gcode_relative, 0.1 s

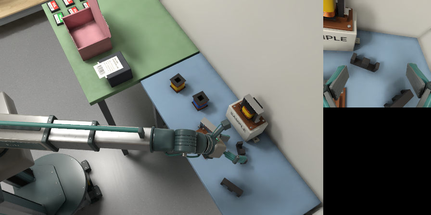R 834 -496 119, 75 -32 -57, -10 -92 37, 96. Camera 477 -678 1060, 20 43 -88, 87 -49 -4

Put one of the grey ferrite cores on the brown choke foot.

G91 G1 X9.0 Y0.6 Z-9.0 A4.2 B-2.6 C-3.6 S96.0
